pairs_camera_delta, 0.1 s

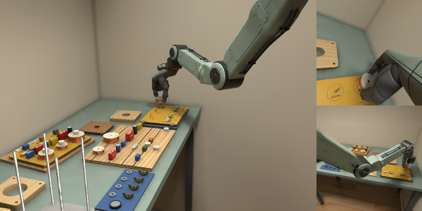R 11 -40 1532, 1 95 30, -55 -24 80, 27, tips 19 25 148, 19 87 150, 8 54 76, -13 51 67. Camera 503, -1 -95 -30

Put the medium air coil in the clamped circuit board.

position x=-1 y=+1 z=+1 grip=-16 thumb thumb_x=+1 thumb_y=+10 thumb_z=-2 index index_x=+1 index_y=-10 index_z=-2 middle middle_x=+0 middle_y=-1 middle_z=+1 ring ring_x=+0 ring_y=+0 ring_z=+0
